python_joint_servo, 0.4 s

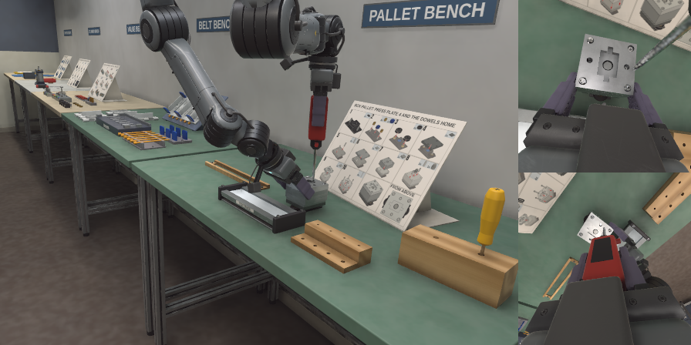R joints 3 0 -34 94 16 -97 60, 393 -43 251, 0 0 -100, -66 -75 0, 46. L joints 9 -2 -83 45 44 -33 54, 368 -12 65, 71 1 -71, 1 -100 0, 80. Torso joints 761. Base. Camera -308 -766 408, 56 77 -29, 81 -58 4
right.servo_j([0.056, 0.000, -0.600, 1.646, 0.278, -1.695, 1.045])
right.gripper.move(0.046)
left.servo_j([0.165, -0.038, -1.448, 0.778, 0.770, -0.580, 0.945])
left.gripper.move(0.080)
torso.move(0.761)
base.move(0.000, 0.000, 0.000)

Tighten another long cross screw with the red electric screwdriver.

right.servo_j([0.017, 0.032, -0.634, 1.704, 0.298, -1.702, 1.078])
right.gripper.move(0.036)
left.servo_j([0.165, -0.036, -1.447, 0.780, 0.769, -0.579, 0.947])
left.gripper.move(0.070)
